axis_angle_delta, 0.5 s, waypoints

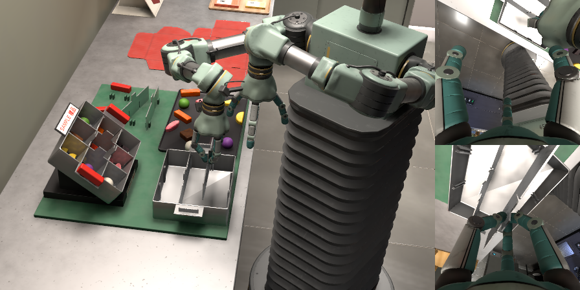R 473 -183 148, 7 4 -100, -58 82 -1, 0, tips 0 -9 146, 5 4 145, -6 4 145. L 449 -57 309, 0 0 -100, 0 -100 0, 142, tips 0 82 147, 71 -41 147, -71 -41 147. Base. Camera 1588 746 1259, -63 -51 -59, -65 76 4

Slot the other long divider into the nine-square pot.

right position: -0.4 -0.3 -1.3; rotation: -0.84 0.48 0.26 0.6; gripper: 2.2; thumb: 0.0 2.1 -1.4; index: -2.5 -1.5 -2.2; middle: 2.5 -1.5 -2.2
left position: 0.0 0.0 0.0; rotation: -0.67 -0.71 -0.21 0.1
base: 0.0 0.0 0.0
